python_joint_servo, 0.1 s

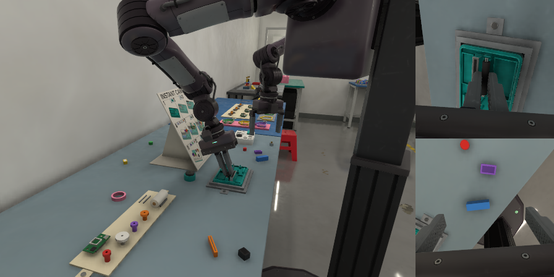R joints 83 50 -116 132 -69 -24 19, 279 -173 116, 0 0 -100, -52 -86 0, 110. L joints 72 34 -114 105 -61 -1 88, 275 96 41, -35 -13 -93, 87 31 -37, 8. Torso joints 779. Base. Camera -124 741 391, 57 -76 -31, -80 -61 3
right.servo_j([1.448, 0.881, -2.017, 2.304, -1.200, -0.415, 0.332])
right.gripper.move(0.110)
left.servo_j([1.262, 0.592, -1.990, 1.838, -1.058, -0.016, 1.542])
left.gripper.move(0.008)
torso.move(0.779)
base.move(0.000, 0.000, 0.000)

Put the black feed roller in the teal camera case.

left.servo_j([1.257, 0.587, -1.991, 1.830, -1.055, -0.017, 1.538])
left.gripper.move(0.000)
